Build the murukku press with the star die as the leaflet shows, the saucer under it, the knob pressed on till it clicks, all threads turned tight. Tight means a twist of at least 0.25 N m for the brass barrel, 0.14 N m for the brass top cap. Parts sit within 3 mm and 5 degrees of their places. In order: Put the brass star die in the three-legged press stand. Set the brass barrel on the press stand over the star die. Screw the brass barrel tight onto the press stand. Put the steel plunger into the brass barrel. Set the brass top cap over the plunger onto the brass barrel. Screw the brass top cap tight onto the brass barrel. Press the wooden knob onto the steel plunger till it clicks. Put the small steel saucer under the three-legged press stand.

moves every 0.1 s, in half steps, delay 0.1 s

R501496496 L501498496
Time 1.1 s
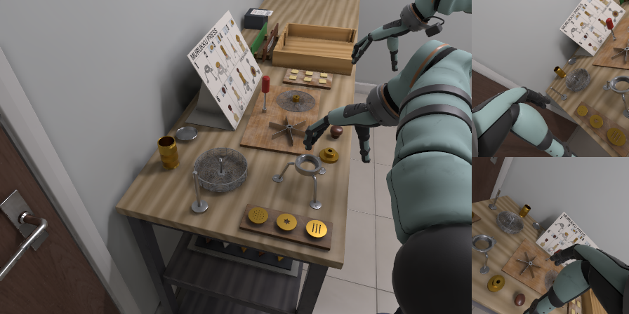C543 R588594438500600500411500545081t513490603i518589604m503590605e681564441 L545594355500600500589500455080t513510603i518411604m503410605e542555273

L499498481
L497496455
L495496425
L491498403
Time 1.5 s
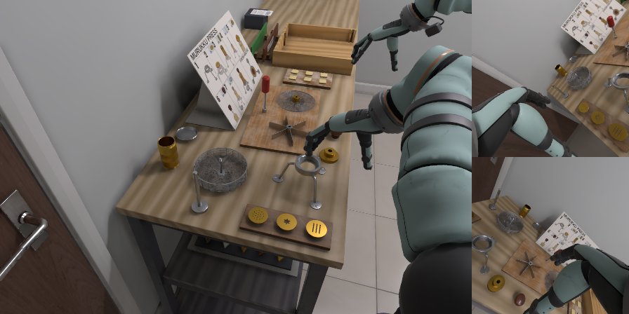C543 R588594438500600499411500545081t513490603i518589604m503590605e681564441 L545594349500600500589500455080t513510603i518411604m503410605e542555268

L490498395
L490496393
L492496393
L490498395
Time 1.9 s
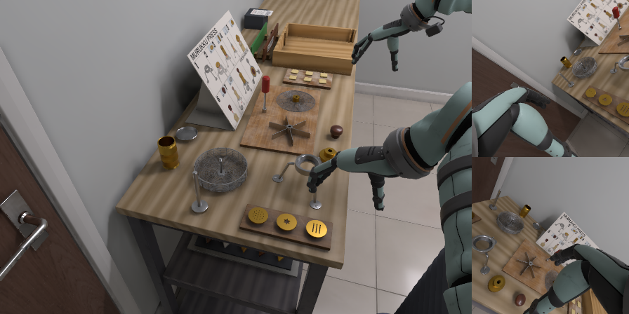C543 R588594438500600499411500545081t513490603i518589604m503590605e681564441 L542594326500600501589501455080t513510603i518411604m503410605e545557245

L490498395
L492498395
L492498408
L495496427
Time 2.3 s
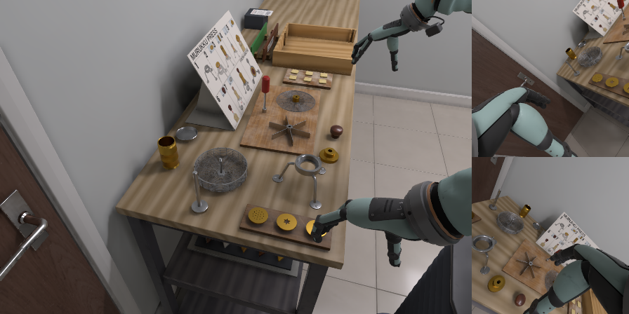C543 R588594438500600499411500545081t513490603i518589604m503590605e681564441 L540594304500600500589500455080t513510603i518411604m503410605e558560221

L498496458
L500498485
hold
L500498500
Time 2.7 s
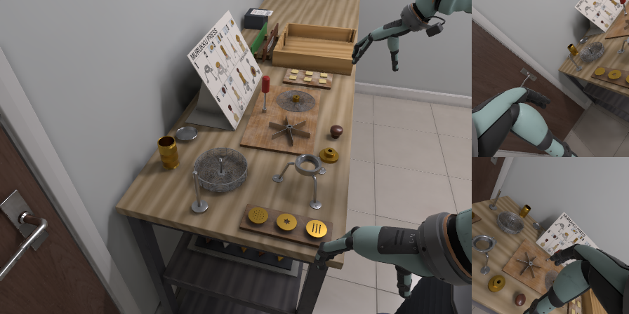C543 R588594437500600500411500545081t513490603i518589604m503590605e681564441 L540594296500600500589500455080t513510603i518411604m503410605e567561211

hold
B502496503
B506485510
B511471518
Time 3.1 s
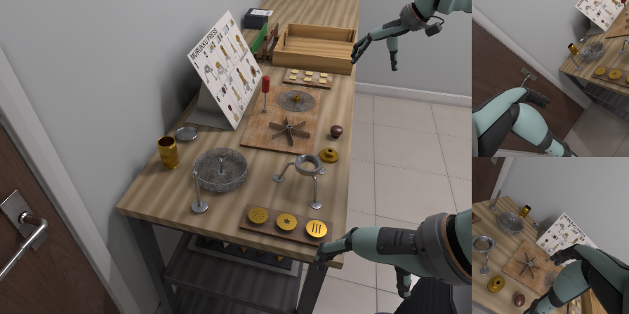C543 R587593437500600500410500545081t513490603i518589604m503590605e680564442 L540594295500600500590500456080t513510603i518411604m503410605e567561212

B516459526
B519451531
B521448533
B520450532
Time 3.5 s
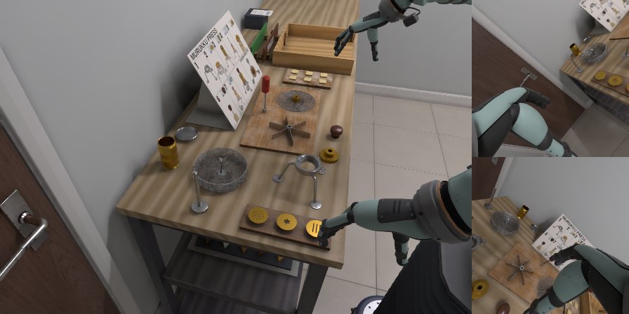C543 R578594453500600499407500537081t513490603i518589604m503590605e672564461 L543594308500600500593500463080t513510603i518411604m503410605e575561224

B517457528
L502498486502500501500 B513468521
B508481513
hold
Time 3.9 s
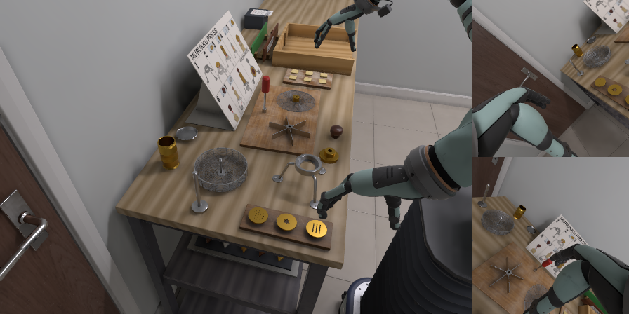C543 R569595466500600499404500530081t513490603i518589604m503590605e660564483 L545593319500600499596500471080t513510603i518411604m503410605e586561237

hold
hold
hold
hold
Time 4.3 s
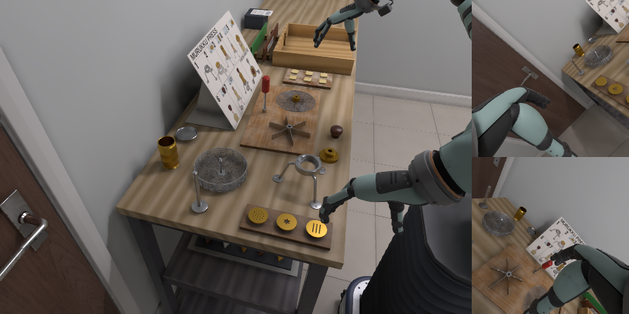C543 R569593464500600500404500529081t513490603i518589604m503590605e659564485 L545594316500600501596500471080t513510603i518411604m503410605e587561238

hold
L501498502
hold
hold
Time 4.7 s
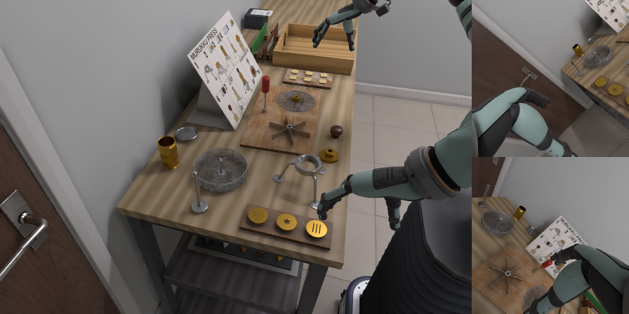C543 R568594466500600499404500529081t513490603i518589604m503590605e659564485 L545594318500600500596500471080t513510603i518411604m503410605e586561239

hold
hold
R496502501
R487506500503498503500
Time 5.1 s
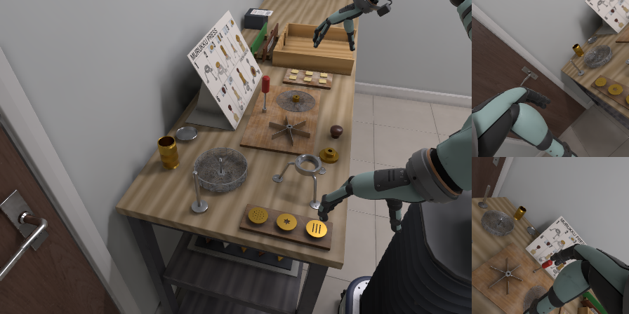C543 R568594465500600500404500529081t513490603i518589604m503590605e659564485 L545594317500600500596500471080t513510603i518411604m503410605e587561239

R477512499504494507500
R468520497507490511500
R456528493511488514500e472506502
R447534488512484516500e466508502
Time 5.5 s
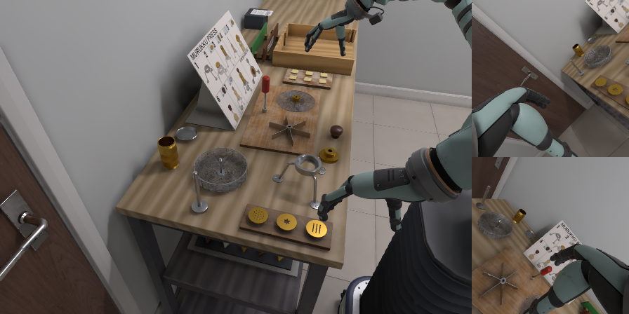C543 R561598465494600504403494524081t513490603i518589604m503590605e656565485 L545594317500600500596500471080t513510603i518411604m503410605e586561239

R441538482514478517500e462512503
R437544475519470520500e456510499
R430542460524460526500e451512498
R423532442529448529500e444518498
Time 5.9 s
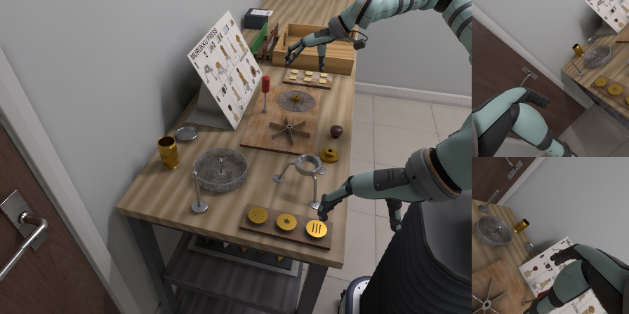C543 R547608461479597514402478503081t513490603i518589604m503590605e648567486 L545594317500600500596500471080t513510603i518411604m503410605e586561239

R417510423537436536500e433518493
R410482396547422545500e422508483
R410456367559410555500e414502474
R424444342568402564500e410500467
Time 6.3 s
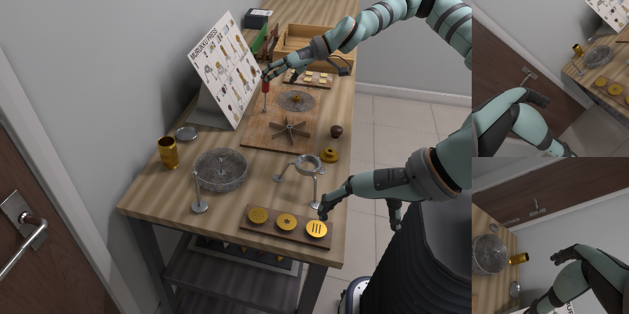C543 R526607442442579521426461445081t513490603i518589604m503590605e633570484 L545594318500600500596500471080t513510603i518411604m503410605e587561239

R448452324576396568500e411498455
R477468312579392570500
R509490311584390569500
R535518320586386567500
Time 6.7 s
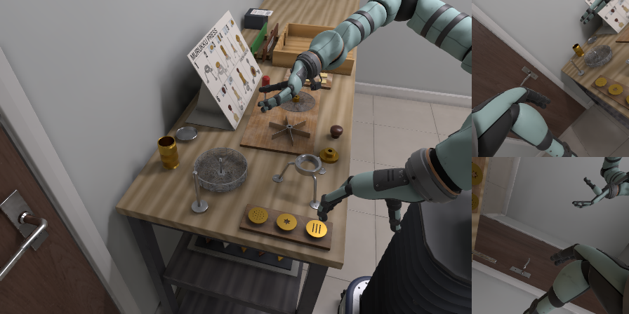C543 R516598402406533490508493401081t513490603i518589604m503590605e613568474 L545594317500600500596500471080t513510603i518411604m503410605e587561239

R556546341587384566500e423488423 Le498500501
R566568371587386559500e431490417
R567584407588388554500e438484408
R563592444589392545500e446482407 Le497500503
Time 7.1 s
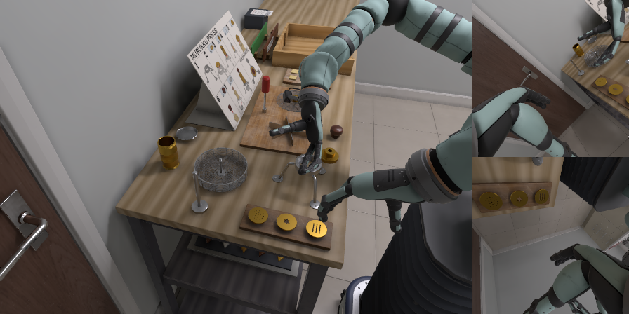C543 R528610367432519429563566458081t513490603i518589604m503590605e597565457 L545594317500600500596500471080t513510603i518411604m503410605e587561239

R551588478587398536500e455482407
R536576506585406530500e463484408
R520560525582418525500e472484410
R506542535580428520500e479486410
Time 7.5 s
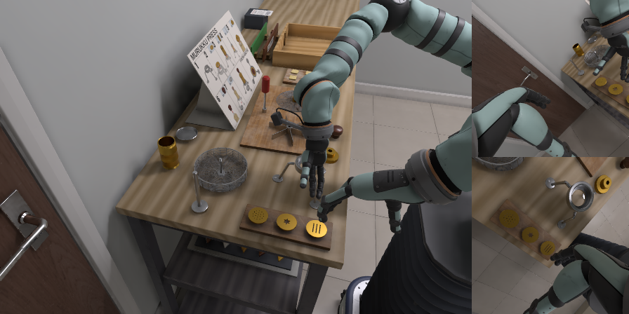C543 R539631364484560422538577551081t513490603i518589604m503590605e587561437 L544594317500600500596500471080t513510603i518411604m503410605e587561239

R496524541577438515500e485490416
R489506538571450513500e489496424
R483492535563460513500e493496431
R484486526555468510500e497498439
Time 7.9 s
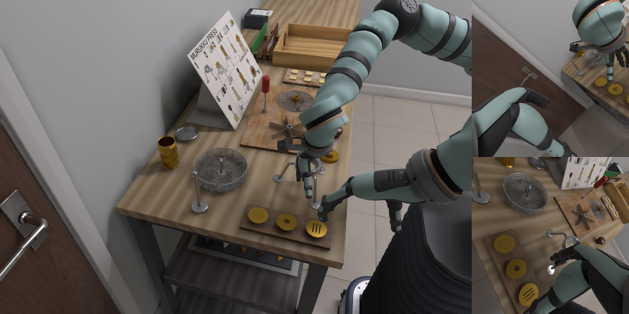C543 R538637373503593463497537593081t513490603i518589604m503590605e584558420 L545594317500600500596500471080t513510603i518411604m503410605e587560239

R485478521547476510500e501496448
R489480516538484507500e501502461
R493482510527488506500e501502469
R496486507517492505500e500502479
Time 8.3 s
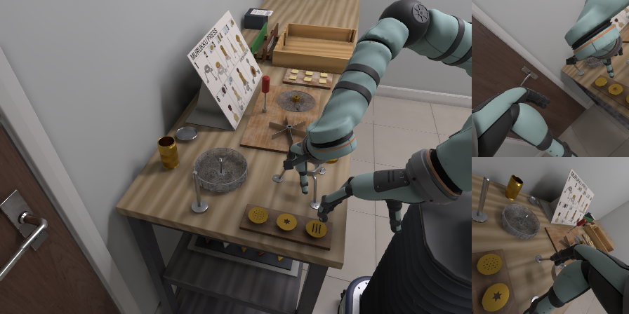C543 R534633378501600496479504598081t513490603i518589604m503590605e584558409 L545594317500600500596500471080t513510603i518411604m503410605e587561239

R499492504508496502500
R501496502502500501500
hold
hold
hold
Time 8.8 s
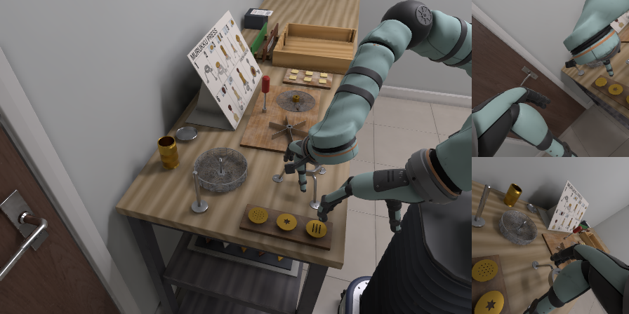C543 R534632379500600502477498597081t513490603i518589604m503590605e584558406 L545594317500600500596500471080t513510603i518411604m503410605e586561239

hold
R504496501
R506494502
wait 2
R503498503
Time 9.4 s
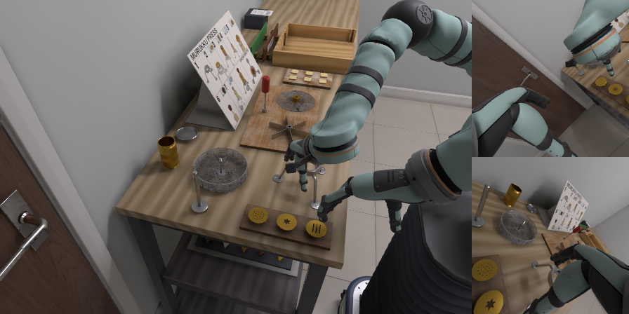C543 R534632379500600501477498597081t513490603i518589604m503590605e584557406 L545594317500600500596500471080t513510603i518411604m503410605e587561239

hold
Ri501500500
Rm501500500
Ri502500500m502500500
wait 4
R498522491t500501500i500497501m500499500
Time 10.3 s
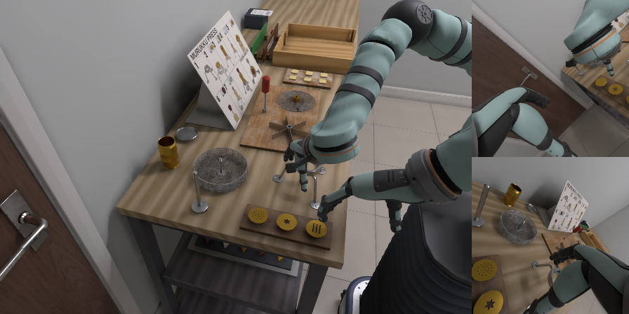C543 R534632379500600501477498597081t513490603i520589604m505590605e584557407 L545594317500600500596500471080t513510603i518411604m503410605e587561239

R494552479t500506501i500492501m500493500
R490574470t500509501i500493501m500488500
R488586463t500508501i500495500
R491576468t500506500i500496500m500495500e489584466
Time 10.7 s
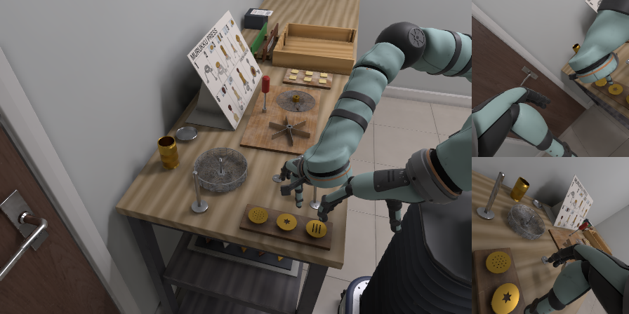C543 R532645374500600502477498597072t513497604i520581606m505581605e582566401 L545594317500600500596500471080t513510603i518411604m503410605e587561239

R496554478t500506501m500498500e493574483
R499528489t500519500i500491500m500492499
Rt500503500i500499500m500498500
Rt500496499m500501500
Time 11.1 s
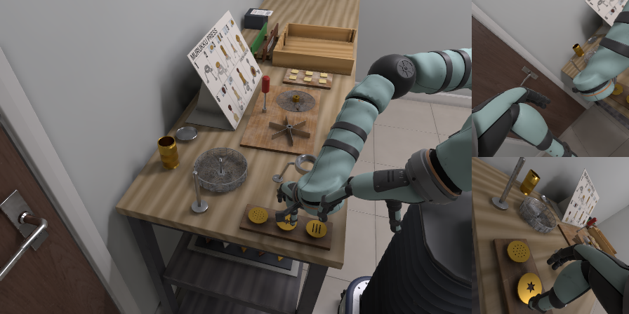C543 R530655369500600502477498597053t513509605i520575606m505574605e581580396 L545594317500600500596500471080t513510603i518411604m503410605e587560239

hold
hold
Rm500501500
R503506503
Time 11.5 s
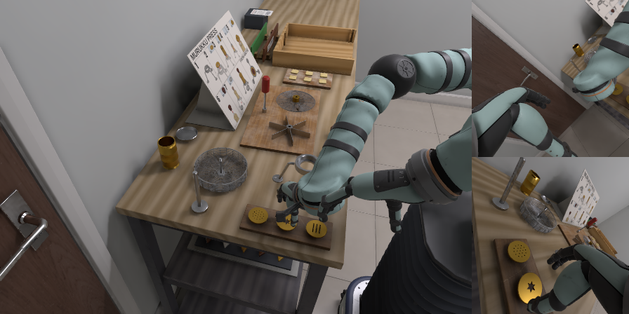C543 R530655369500600502477498597063t513502604i520577606m505577605e581580396 L545594317500600500596500471080t513510603i518411604m503410605e587560239

R503520503e498530501
R504532501e498546501
R503538503e498548499
R503532503e499542498
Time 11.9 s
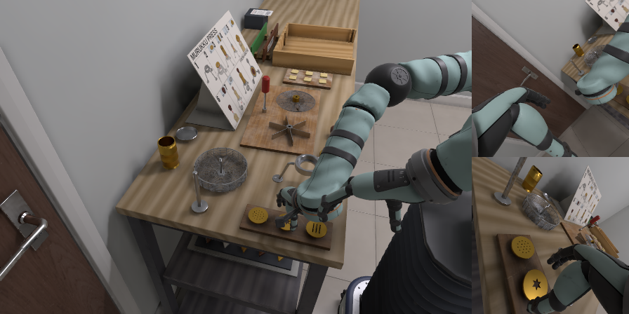C543 R530661369500600502477498597063t513502604i520577606m505577605e580585397 L545594317500600500596500471080t513510603i518411604m503410605e587560239

R504524501e502532499
R504512501e501522498
hold
hold
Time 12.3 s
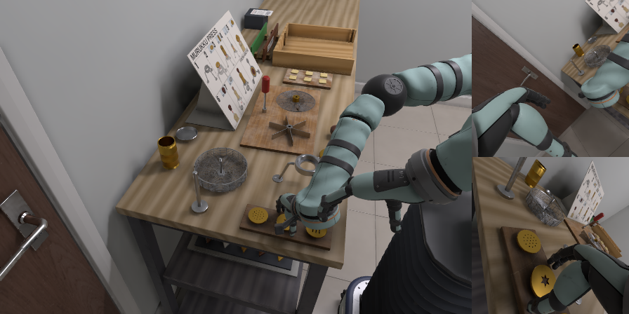C543 R530666370500600502477498597063t513502604i520577606m505577605e580592397 L545594317500600500596500471080t513510603i518411604m503410605e587560239

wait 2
R504498501
Rt500504500i500498500m500497500
R501498502t500506500i500496500m500495500
R501498502t500506500i500496500m500495500
Rt500506500i500496500m500495500
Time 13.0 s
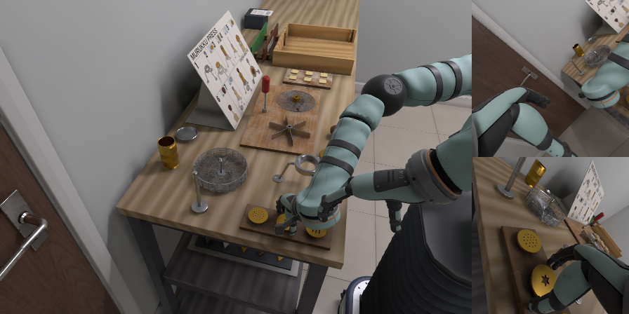C543 R530666370500600502477498597058t513504604i520576605m505575605e580592398 L545594317500600500596500471080t513510603i518411604m503410605e587561239

Rt500505500i500496500m500495500
Rt500505500i500496500m500495500
Rt499500500i500496500m501500500
Rt500499500i500495500m500501500
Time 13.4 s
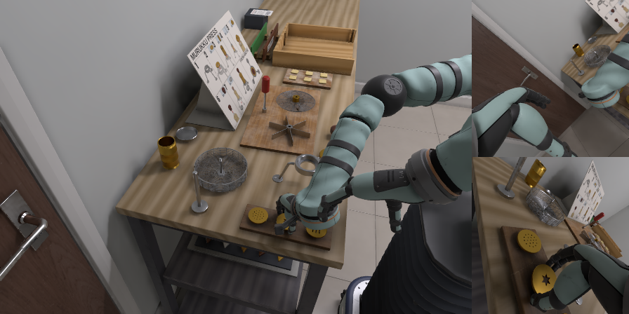C543 R530666370500600502477498597049t513509604i520571605m505570605e580592397 L545594317500600500596500471080t513510603i518411604m503410605e587561239

hold
Rt500505500i500499500m500498500
Rt501510500i500499500m500495500
Rt501513499i500498499m500494499
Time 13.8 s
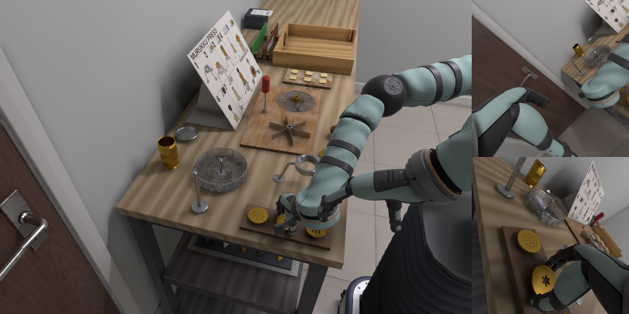C543 R530666370500600502477498597048t513509604i520568606m505570605e580592397 L545594317500600500596500471080t513510603i518411604m503410605e587561239

R504494501t501510499i500496499m500495499
R504482501t500510499i500495500m500494499e499502504
R502470501e498498508
R503476503i499495500e496498505
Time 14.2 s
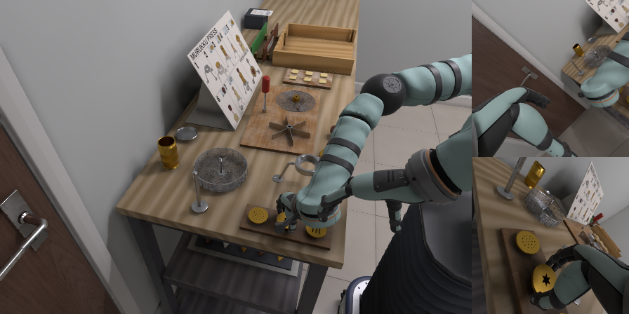C543 R530664370500600502477498597046t513510604i520569605m506570605e580592398 L545594317500600500596500471080t513510603i518411604m503410605e587560239

hold
hold
R502496501
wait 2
R504492501502500501500
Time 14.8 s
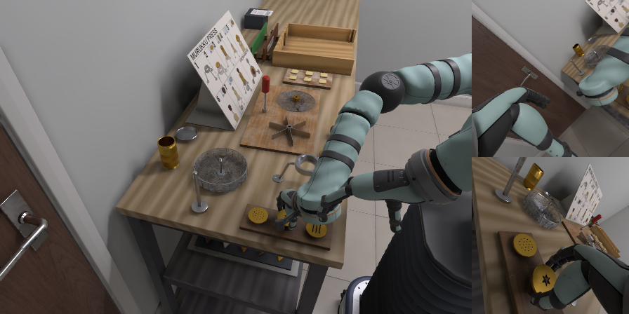C543 R530662370500600502477498597046t513510604i520569605m506570605e580591400 L545594317500600500596500471080t513510603i518411604m503410605e587561239

R503474503
R505452506
R513432520
R522426540
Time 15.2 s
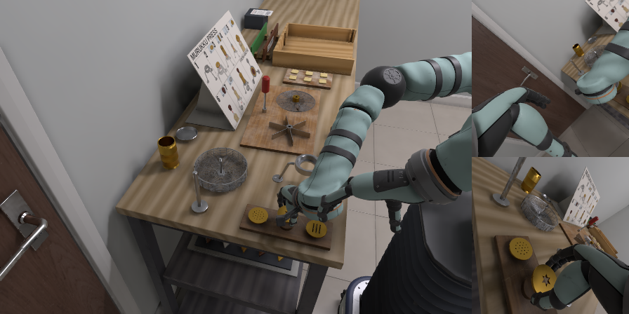C543 R531657370499600502477497597046t513510604i520569605m506570605e580587400 L545594317500600500596500471080t513510603i518411604m503410605e587561239

R532440562
R539462578
R543478586e510474593
R543486588e515482590
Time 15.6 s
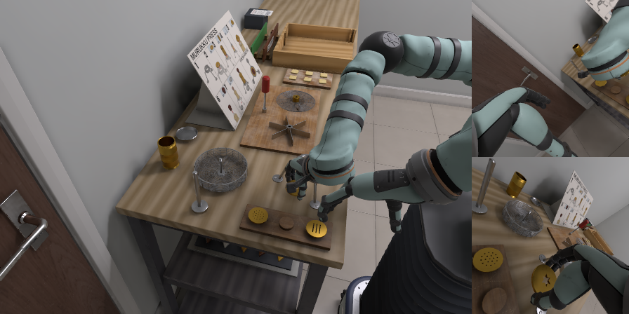C543 R536645382499600502477498597046t513510604i520569605m506570605e580574416 L545594317500600500596500471080t513510603i518411604m503410605e587561239

R543488588e520484585
R542492583
R533498564
R523504542
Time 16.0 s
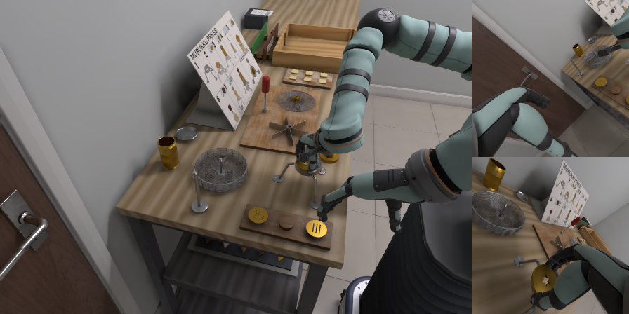C543 R545643401499600502477498597046t513510604i520569605m506570605e584570436 L545594317500600500596500471080t513510603i518411604m503410605e587560239

R510504522
R504500507
hold
hold
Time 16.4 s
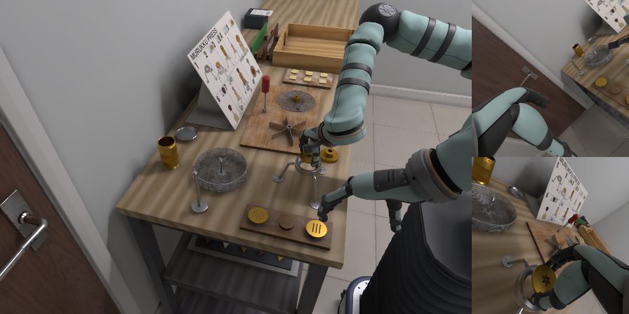C543 R548644407499600502477498597046t513510604i520569605m506570605e586570441 L545594317500600500596500471080t513510603i518411604m503410605e587560239

R504504501
R506514502498500499500
R504514501
R502510501t501508500i500497500m500496500
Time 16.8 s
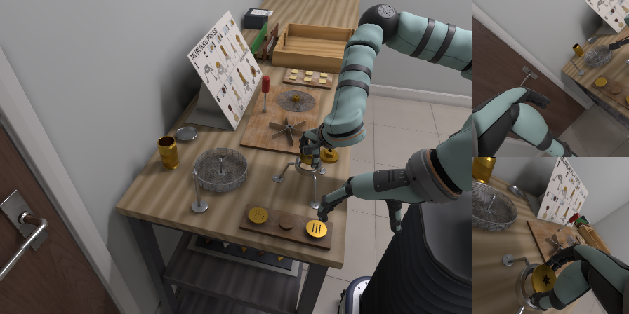C543 R548646407500600502477498597046t513510604i520569605m506570605e586571441 L545594317500600500596500471080t513510603i518411604m503410605e587560239

R502504501t500503500i500499500m500499500
Rt500499500i500501500m500501500
Rt500499500i500501500m500501500
R503498503t500498500i500502500m500502500
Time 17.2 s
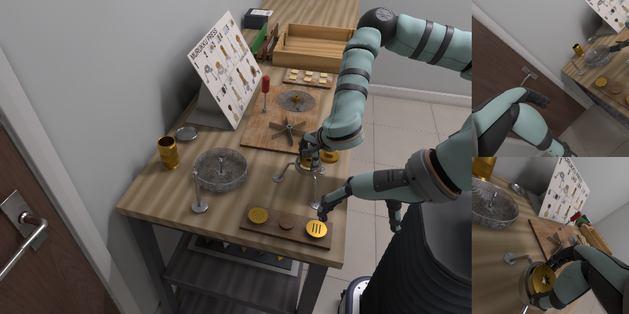C543 R548648406500600502477498597048t513509605i520569605m506571606e585572441 L545594317500600500596500471080t513510603i518411604m503410605e587560239

Rt500498500i500503500m500503500
Rt500495500i500505500m500504500
hold
hold
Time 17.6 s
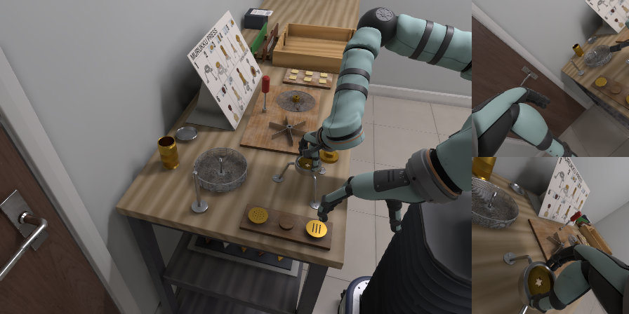C543 R548648407500600502477498597054t513507605i520573606m506573606e585572441 L545594317500600500596500471080t513510603i518411604m503410605e587560239

hold
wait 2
R480492517498498508500t500495500i500505500m500505500
R456488535495496517500
R437486550491494522500
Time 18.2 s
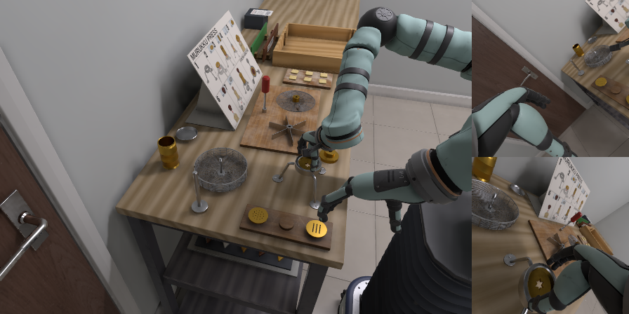C543 R546647408498600501477498597061t513503605i520576606m506576606e586572442 L545594317500600500596500471080t513510603i518411604m503410605e587560239

R423484563490494526500
R420484566490492528500e520510539
R418484563491492531500
R417482563491492531500
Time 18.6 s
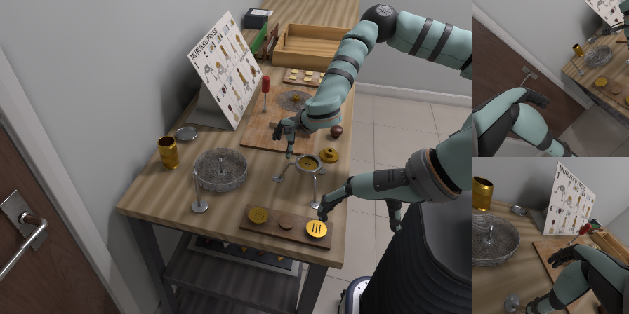C543 R529645420480598493472501596068t513499605i520580606m506580606e590573451 L545594317500600500596500471080t513510603i518411604m503410605e587561239

R418482565489492530500
R418482565489492530500
R418482565491494531500
R418484565491494531500
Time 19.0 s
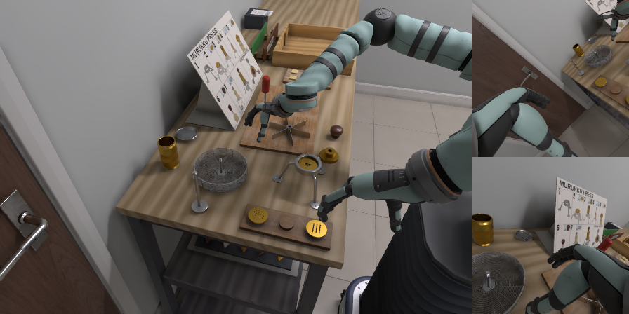C543 R510641433460590484466502594068t513499605i520580606m506580606e594579458 L545594317500600500596500471080t513510603i518411604m503410605e587561239

R419484561491492531500
R435486551493494525500
R453490538494496519500
R475492520497498511500
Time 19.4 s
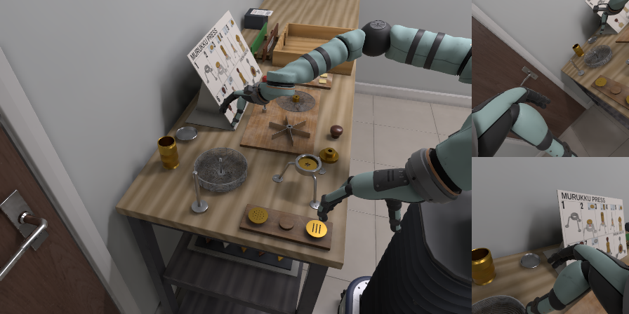C543 R492638446445580476461501592068t513499605i520580606m506580606e594587459 L545594317500600500596500471080t513510603i518411604m503410605e587561239

hold
hold
hold
hold
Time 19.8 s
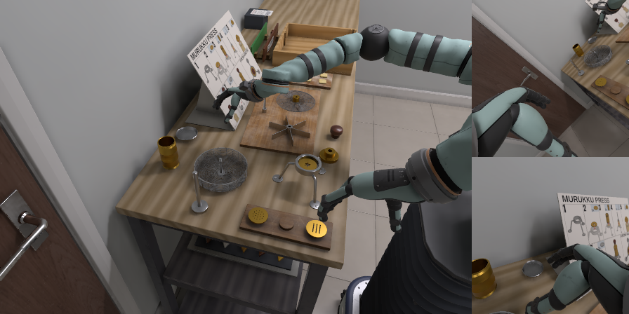C543 R488638449441577475461500592068t513499605i520580606m506580606e594589458 L545594317500600500596500471080t513510603i518411604m503410605e587561238

hold
hold
R502496499
hold
R502496499
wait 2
B503503500
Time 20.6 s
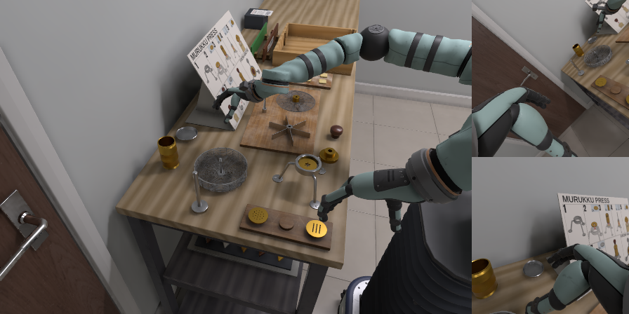C543 R488638449441577475461500592068t513499605i520580606m506580606e594589458 L545594317500600500596500471080t513510603i518411604m503410605e587561239

B512510500
B523520500
B533529500
B538533500
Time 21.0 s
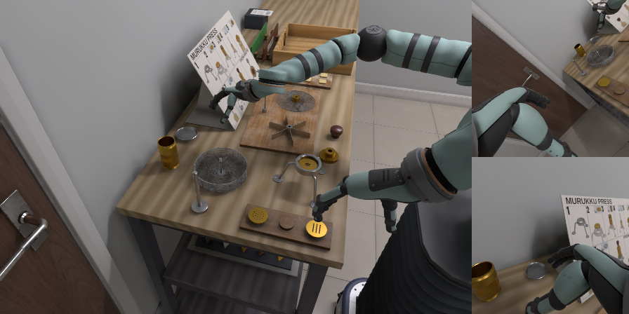C543 R484637447440576474460500592068t513499605i520580606m506580606e587589455 L541593316499600500596501471080t513510603i518411604m503410605e580561236

B537533500
B532528500
B523520500
B511509500
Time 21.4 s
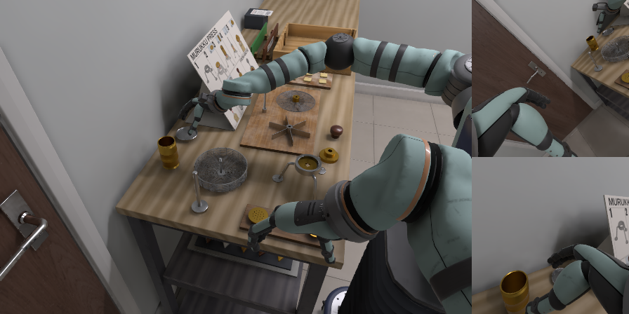C543 R461639436442577475461500592068t513499605i520580606m506580606e568589447 L517595305501600501596499471080t513510603i518411604m503410605e561561227

hold
hold
hold
hold
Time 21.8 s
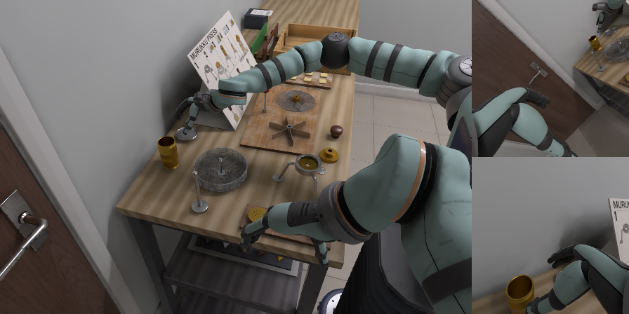C543 R460637436441576475461500592068t513499605i520580606m506580606e565589446 L517593305499600500596501471080t513510603i518411604m503410605e558560226

hold
hold
hold
hold
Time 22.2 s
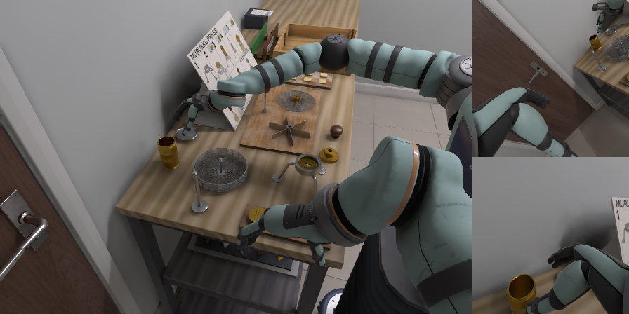C543 R459638435441577475461500592068t513499605i520580606m506580606e565589445 L515594304500600500596500471080t513510603i518411604m503410605e558561226

R506496502
hold
R502498501
R504498501
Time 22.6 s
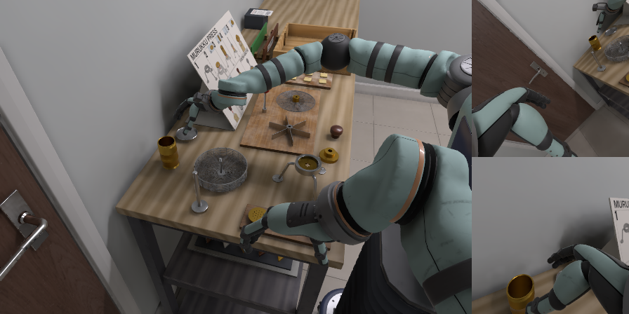C543 R459638436441577475461500592068t513499605i520580606m506580606e565589445 L516594304500600500596500471080t513510603i518411604m503410605e558561226

hold
hold
hold
hold
